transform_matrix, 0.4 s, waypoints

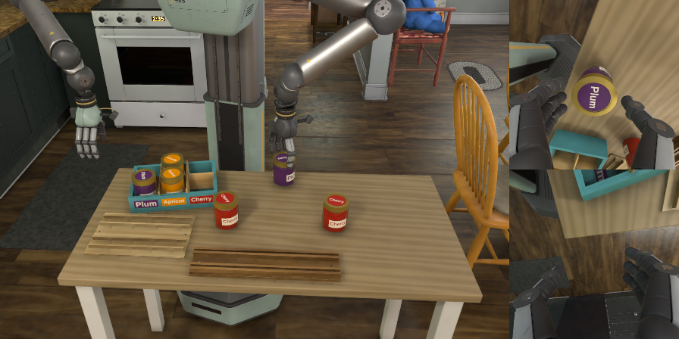R 396 -267 937, 1 0 -100, 97 25 1, 91, tips 0 -55 145, 23 54 146, 0 53 147, -23 54 147. L 202 308 906, -4 -2 -100, 79 62 -4, 84, tips 0 51 145, 23 -50 147, 0 -50 147, -23 -50 147. Base. Camera 1441 691 1703, -78 -31 -55, -36 93 -2
right matrix: -0.253 0.967 0.007 0.396 0.967 0.253 0.003 -0.267 0.001 0.008 -1.000 0.937; gripper: 0.091; thumb: 0.000 -0.055 0.145; index: 0.023 0.054 0.146; middle: 0.000 0.053 0.147; ring: -0.023 0.054 0.147
left matrix: -0.617 0.786 -0.036 0.202 0.787 0.617 -0.024 0.308 0.003 -0.044 -0.999 0.906; gripper: 0.084; thumb: 0.000 0.051 0.145; index: 0.023 -0.050 0.147; middle: 0.000 -0.050 0.147; ring: -0.023 -0.050 0.147
base: 0.000 0.000 0.000

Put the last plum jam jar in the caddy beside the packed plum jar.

right matrix: -0.253 0.967 0.008 0.396 0.967 0.253 0.003 -0.267 0.001 0.008 -1.000 0.937; gripper: 0.092
left matrix: -0.617 0.786 -0.034 0.202 0.787 0.617 -0.026 0.309 0.001 -0.043 -0.999 0.897; gripper: 0.052; thumb: 0.000 0.039 0.145; index: 0.023 -0.033 0.147; middle: 0.000 -0.033 0.147; ring: -0.023 -0.034 0.147
